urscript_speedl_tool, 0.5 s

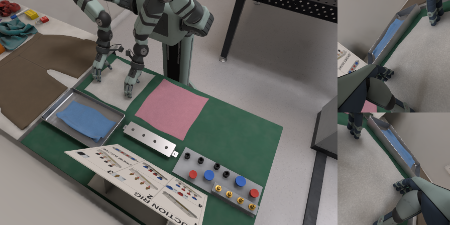R -343 788 724, 1 100 1, -50 1 -87, 81, tips 12 -10 103, 18 88 105, 3 88 105, -11 89 102. L -188 789 630, 0 100 -1, 50 1 87, 81, tips 13 10 104, 18 -89 104, 3 -89 105, -11 -89 102. Base. Camera 802, -1 85 52, 100 1 0

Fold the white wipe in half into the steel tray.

speedl(in_tool([0.000, 0.000, 0.005, 0.00, 0.00, 0.00]), a=5) # right
rq_move(10) # right
set_thumb([0.000, 0.014, 0.001]) # right
set_index([0.000, -0.012, 0.002]) # right
set_middle([0.000, -0.006, 0.000]) # right
set_ring([0.000, -0.006, 0.000]) # right
speedl(in_tool([0.000, 0.000, 0.005, 0.00, 0.00, 0.00]), a=5) # left
rq_move(9) # left
set_thumb([-0.001, -0.012, 0.002]) # left
set_index([0.000, 0.012, 0.002]) # left
set_middle([0.002, 0.008, 0.000]) # left
set_ring([0.000, 0.005, 0.000]) # left
set_base([0.000, 0.000, 0.000])
